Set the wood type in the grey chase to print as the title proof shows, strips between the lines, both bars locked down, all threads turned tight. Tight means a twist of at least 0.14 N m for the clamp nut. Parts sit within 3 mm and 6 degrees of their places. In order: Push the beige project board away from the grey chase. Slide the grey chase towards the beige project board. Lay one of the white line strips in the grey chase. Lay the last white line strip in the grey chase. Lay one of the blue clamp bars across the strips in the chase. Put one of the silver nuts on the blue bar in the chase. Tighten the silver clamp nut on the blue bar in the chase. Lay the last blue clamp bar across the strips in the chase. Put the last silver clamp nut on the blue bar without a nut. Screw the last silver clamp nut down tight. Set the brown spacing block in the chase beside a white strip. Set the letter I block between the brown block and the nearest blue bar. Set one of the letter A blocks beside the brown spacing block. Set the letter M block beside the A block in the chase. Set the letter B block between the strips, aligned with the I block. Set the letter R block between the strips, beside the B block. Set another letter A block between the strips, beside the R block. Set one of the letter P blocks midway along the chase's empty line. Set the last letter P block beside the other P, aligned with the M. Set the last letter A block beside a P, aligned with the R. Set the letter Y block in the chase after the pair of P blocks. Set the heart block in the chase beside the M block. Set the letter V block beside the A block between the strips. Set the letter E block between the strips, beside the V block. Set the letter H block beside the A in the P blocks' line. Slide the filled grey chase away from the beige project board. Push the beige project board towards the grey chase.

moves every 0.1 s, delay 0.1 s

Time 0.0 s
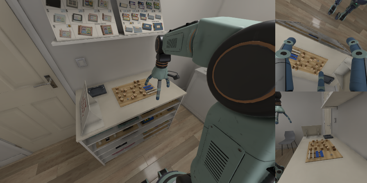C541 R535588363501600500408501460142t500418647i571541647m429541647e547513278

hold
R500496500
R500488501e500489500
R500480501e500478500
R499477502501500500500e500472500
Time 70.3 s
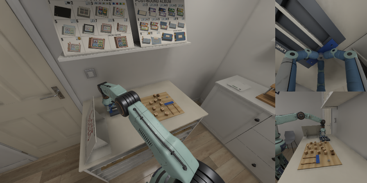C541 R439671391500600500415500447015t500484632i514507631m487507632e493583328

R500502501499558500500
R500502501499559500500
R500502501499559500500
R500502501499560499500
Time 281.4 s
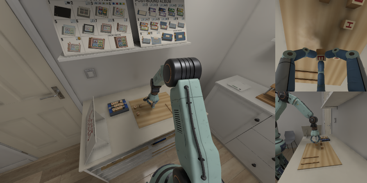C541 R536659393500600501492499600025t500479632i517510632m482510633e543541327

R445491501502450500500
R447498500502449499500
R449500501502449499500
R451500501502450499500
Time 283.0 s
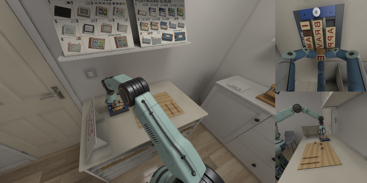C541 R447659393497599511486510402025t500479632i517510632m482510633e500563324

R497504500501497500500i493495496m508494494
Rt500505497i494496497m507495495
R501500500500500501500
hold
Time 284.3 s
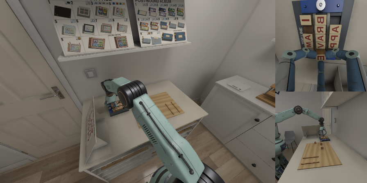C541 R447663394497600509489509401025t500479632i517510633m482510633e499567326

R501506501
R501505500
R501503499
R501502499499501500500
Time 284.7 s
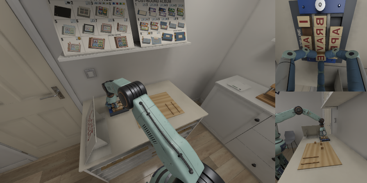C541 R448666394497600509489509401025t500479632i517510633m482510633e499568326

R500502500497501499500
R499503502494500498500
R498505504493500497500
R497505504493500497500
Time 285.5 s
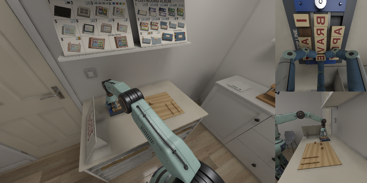C541 R447668394502600497488498401025t500479632i517510633m482510633e497581330

Rt500504498i496497498m505496497
Rt500501499i499499499m502498499
Rt500499500i501501500m499501500
Rt500497500i503502500m497502500
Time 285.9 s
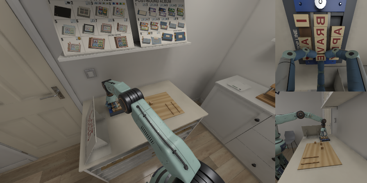C541 R447668394502600498488498401025t500479632i517509633m482509633e497581330

hold
Rt500499500
hold
hold
R501495500t500499500i501501500m499501500
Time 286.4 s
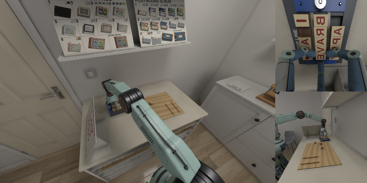C541 R447668394502600498488498401031t500476632i520511633m480511633e497581330

R504489500
R521485502500501500500
R540484503
R556488505501501501500
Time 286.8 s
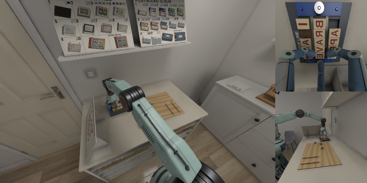C541 R451664395502600498488498401032t500476632i521512633m479512633e500575330

R563495505501502501500
R565499505
R566500505501502500500
R565500505
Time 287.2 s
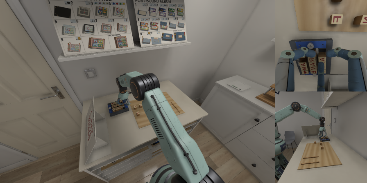C541 R478661397500600499486499401033t500476632i521512633m479512633e514558330

R564501505500501499500
R558505505500501499500
R547509504501501500500
R528511502
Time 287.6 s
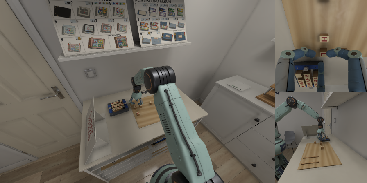C541 R505662399500600500484500401033t500476632i521512633m479512633e527551331

R512509500
R503505500
R500502500
hold
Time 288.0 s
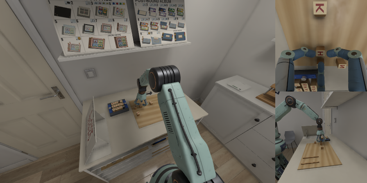C541 R513666400499600500483500401033t500476632i521512633m479512633e531551333

hold
R500505501
R500509502500501499500
R500510502
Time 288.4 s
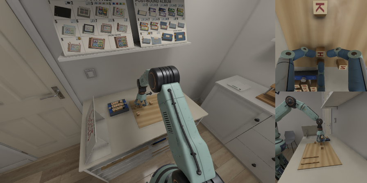C541 R513667400500600500483500401033t500476632i521512633m479512633e531552333

R500508501500500500500
R500506500
R500504500
R500502500
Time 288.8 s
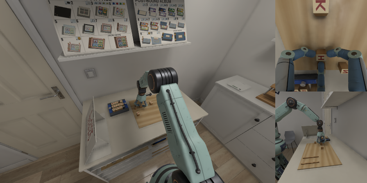C541 R513671401500600500483500401033t500476632i521512633m479512633e530554334

R500501500
Rt500505500i495497499m505497499
hold
Rm505497500
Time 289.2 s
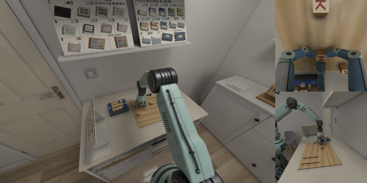C541 R513671401500600500483500401029t500478632i519511633m480511633e530555335

Rt500499500i499500500m501500500
Rt500502498i496498497m504498497
hold
Rt500503498i495497497m505497497
Rt500503499i496498498
Ri495497498m505497498
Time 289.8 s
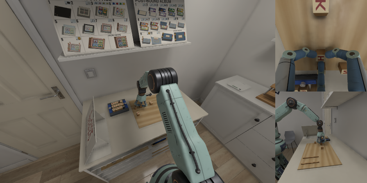C541 R513671401500600500483500401025t500479632i517510632m482510632e530555335

Rt500504498m506497497
Rt500505498i494496497m506496497
R500500500t500505497i493496496m507496496
R500496500t500506497m508495496
R499490500i492495495m509495495
R492476499501500500500
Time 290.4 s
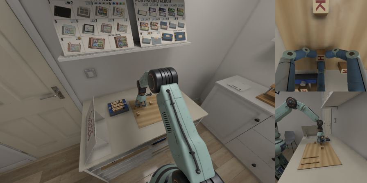C541 R513669401500600500483500401025t500479632i517510632m482510632e530554334

R482466498502499501500t500507496i491495495m510494494
R464469495503498501500
R449481492503498501500
R441491492503498501500
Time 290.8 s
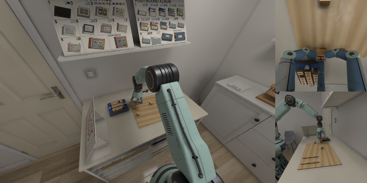C541 R498657398499600504485504401025t500479632i517510632m482510633e525547328

R440498492504498501500t500506497i492495496m508495495
R447504492503498501500t500505497i494496496m507496495
R459506494502499501500m507496496
R474507497i493496496
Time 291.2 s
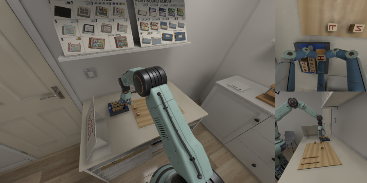C541 R477657395498600508487508401025t500479632i517510633m482510632e516549325

R489507499501499501500
R497505499
Rm507495495
hold
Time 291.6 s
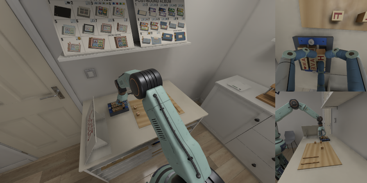C541 R472659395497600510488509401025t500479632i517510633m482510633e512552325

hold
R500504499500500501500
R501508498
R500510498499500501500
R498509498
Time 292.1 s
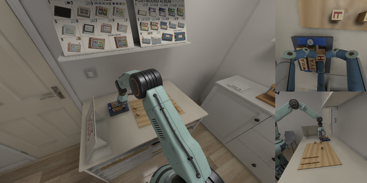C541 R472661394496599510488509401025t500479632i517510633m482510632e512552325

R497508499
R497507499
R499507499
R500506500
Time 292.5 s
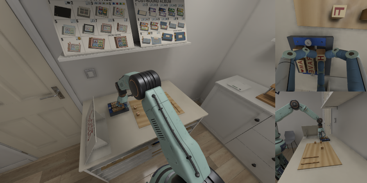C541 R471665394496600509488508401025t500479632i517510633m482510633e511555327

R500503499
R500501499
R500502500498500499500
R500504501495500498500
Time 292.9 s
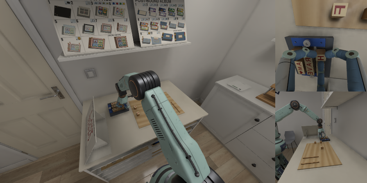C541 R471666393496600509488508401025t500479632i517510633m482510632e511555327

R499505503493500497500
R499505503493500497500t500506497i494496496
R499503502496500498500m506495496
hold
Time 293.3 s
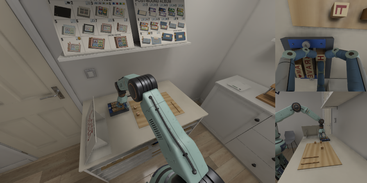C541 R471668394500600500488500401025t500479632i517509633m482510632e510561330

hold
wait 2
Rt500503498i497498498m503498498
Rt500500499i499500500m501500500
Rt500498500i502501500m498501500
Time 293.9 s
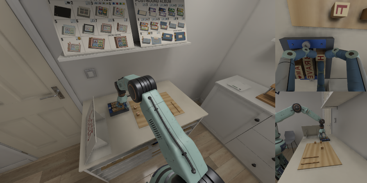C541 R471668394501600499488499401025t500479632i517509633m482510632e509562330

Rt500497500m497501500
Ri504502500
Rt500499500m499501500
Ri502501500m500501500
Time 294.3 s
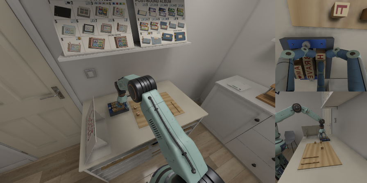C541 R471668394501600499488499401030t500476632i519511633m480510633e509562330

hold
hold
R500492500
R500484500
R500482500
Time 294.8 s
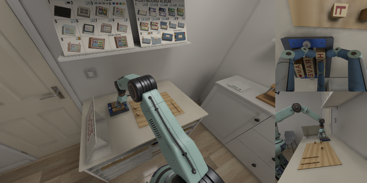C541 R471666394501600499488499401031t500476632i521511633m480511633e510562330

R500485500
R500488500
R500493500
R500497500
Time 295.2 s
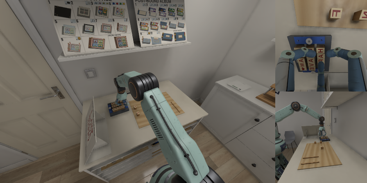C541 R471659394501600499488499401031t500476632i521511633m480511633e510558328

hold
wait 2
Rt500498503i502501502m498502502
Rt500486510i512508510m487508510
Rt500468516i531518516m469518516
